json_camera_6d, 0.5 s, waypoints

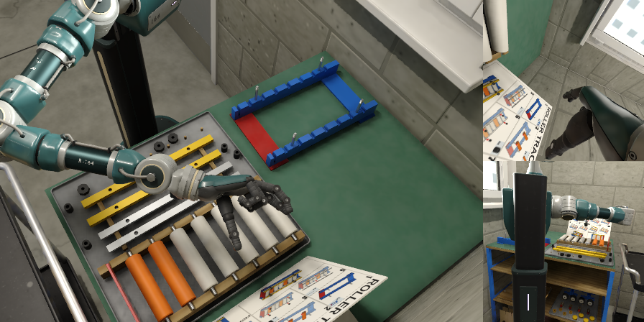R 38 123 808, 59 78 -20, 80 -55 25, 96, tips 15 -12 123, 24 105 124, 6 106 125, -10 40 66, -22 39 60. Base. Camera 1013, 5 -51 -86
{"arm": {"position": [0.038, 0.123, 0.808], "rotation": [-0.086, 0.307, 0.948, 0.800, -0.546, 0.249], "gripper": 0.096, "thumb": [0.015, -0.012, 0.123], "index": [0.024, 0.105, 0.124], "middle": [0.006, 0.106, 0.125], "ring": [-0.010, 0.040, 0.066], "little": [-0.022, 0.039, 0.060]}, "base": [0.000, 0.000, 0.000]}

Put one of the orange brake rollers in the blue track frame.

{"arm": {"position": [-0.034, 0.190, 0.805], "rotation": [-0.308, 0.041, 0.951, 0.933, -0.181, 0.310], "gripper": 0.096, "thumb": [0.015, -0.012, 0.123], "index": [0.024, 0.106, 0.124], "middle": [0.005, 0.106, 0.125], "ring": [-0.010, 0.040, 0.066], "little": [-0.021, 0.039, 0.060]}, "base": [0.000, 0.000, 0.000]}
